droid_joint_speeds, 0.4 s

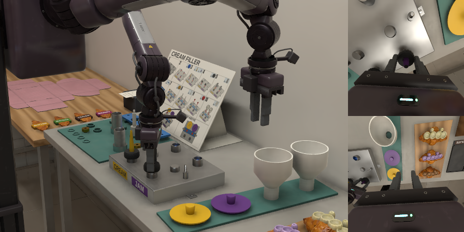R joints 121 60 -133 100 -72 12 126, 474 -361 1145, 0 0 -100, 1 -100 0, 28. L joints 83 -5 -126 90 -55 -8 -30, 334 -51 936, 0 0 -100, -58 -81 0, 46. Torso joints 934. Base. Camera -366 -1400 1613, 47 82 -33, 87 -50 -1

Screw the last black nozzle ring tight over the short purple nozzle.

[-0.01, 0.00, 0.00, 0.00, 0.01, 0.00, 0.00, 0.75, -0.02, 0.00, 0.01, -0.01, -0.01, -0.02, -2.09, 0.67, 0.003, 0.000, 0.000, 0.000]
